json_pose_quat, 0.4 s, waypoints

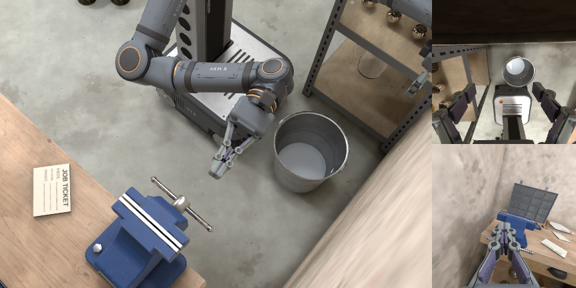R 446 -579 1014, 19 -98 3, -96 -18 23, 0. L 623 75 714, 0 0 -100, 0 -100 0, 106. Camera 631 -816 1795, -26 32 -91, 75 66 2
{"right": {"position": [0.446, -0.579, 1.014], "rotation": [0.518, 0.583, -0.379, 0.498], "gripper": 0.000}, "left": {"position": [0.623, 0.075, 0.714], "rotation": [0.001, -1.000, 0.000, 0.001], "gripper": 0.106}}

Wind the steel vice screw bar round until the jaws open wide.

{"right": {"position": [0.437, -0.592, 0.997], "rotation": [0.591, 0.435, -0.450, 0.508]}}
